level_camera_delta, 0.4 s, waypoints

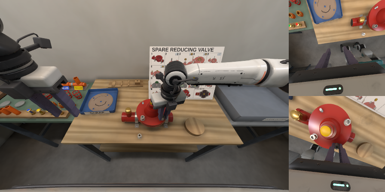R 93 432 248, 0 100 0, 97 0 24, 18. L -270 285 180, 0 100 0, 100 0 0, 55. Base. Head 0 48. Camera 562, 0 74 67, 100 0 0

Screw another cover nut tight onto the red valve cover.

R500503500500608500482 L501500500500500500500 B500500500 E499500
